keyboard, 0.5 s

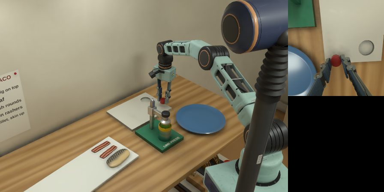R 109 960 1463, 0 100 0, -81 0 58, 30. Base. Camera 1025, 1 54 84, 100 -1 0

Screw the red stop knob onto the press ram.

> a7 r109 s22 q27 x8
